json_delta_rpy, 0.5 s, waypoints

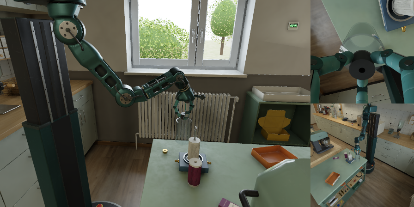R 471 331 215, 0 1 -100, -54 -84 -1, 31, tips 0 -24 151, 20 12 151, -21 12 151. Base. Camera 680 -601 640, -35 87 -35, 93 38 0

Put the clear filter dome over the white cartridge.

{"arm": {"position": {"x": 20.2, "y": -27.5, "z": 151.8}, "rotation": {"roll": -0.2, "pitch": 0.0, "yaw": -4.8}, "grip": 0.11, "thumb": {"thumb_x": 0.0, "thumb_y": 17.8, "thumb_z": -8.6}, "index": {"index_x": -23.2, "index_y": -13.5, "index_z": -14.6}, "middle": {"middle_x": 24.2, "middle_y": -14.6, "middle_z": -14.7}}, "base": {"forward": -0.2, "left": 0.0, "turn_left": 0.0}}
